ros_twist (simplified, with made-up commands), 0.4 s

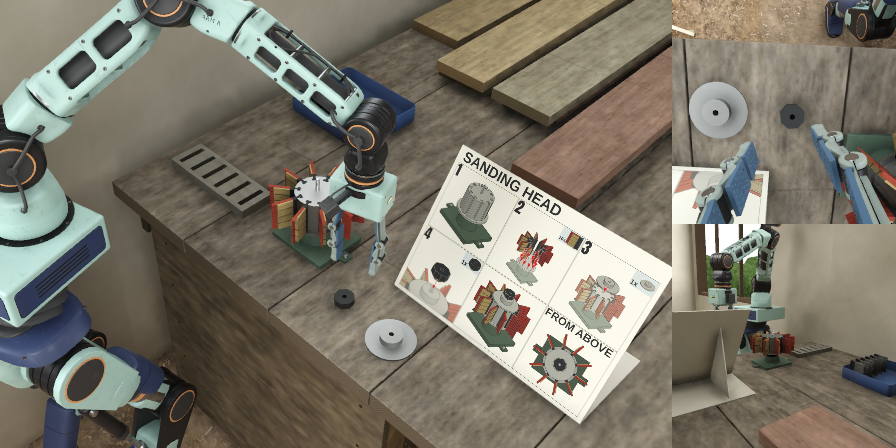R 294 -497 137, 0 3 -100, -5 100 3, 60. Base. Camera -579 -928 1105, 65 35 -68, 50 -87 3

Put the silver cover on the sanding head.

twist: {linear: {x: -0.073, y: -0.204, z: -0.111}, angular: {x: 0.00, y: -0.03, z: 0.00}}
gripper: {position: 0.060}
cmd_vel: {linear: {x: 0.000, y: 0.000}, angular: {z: 0.000}}
